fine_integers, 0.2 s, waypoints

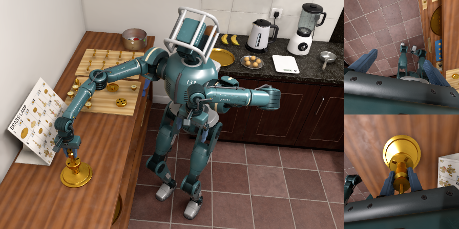R 627 -284 165, 0 0 -100, 51 -86 0, 29. L 381 228 443, 0 0 -100, 0 -100 0, 110. Base. Camera 1208 657 1407, -62 -39 -68, -57 82 4
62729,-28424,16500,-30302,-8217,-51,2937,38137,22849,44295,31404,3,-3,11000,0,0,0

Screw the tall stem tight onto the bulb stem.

62674,-28475,16564,-31353,-492,57,2148,38171,22852,44247,31405,3,-8,11000,-5,6,-3
